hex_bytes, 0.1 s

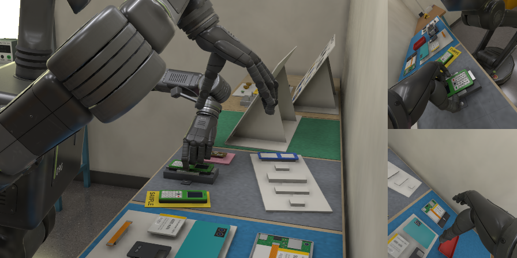R 73 208 796, 0 100 0, 100 0 -6, 96, tips 15 -12 123, 21 106 124, 4 106 125, -13 107 122, -28 104 102. L -1 473 1155, -9 100 1, 29 2 96, 33, tips 15 -13 109, 16 -80 109, 6 -44 71, -10 -41 63, -22 -39 57. Base. Camera 500, 0 30 95, 100 -2 0

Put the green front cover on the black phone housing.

8048028008008008000008008008008008008008008008008008008008008008008018027F2800800800A66800800800800800800800800800800800800800800800800800800
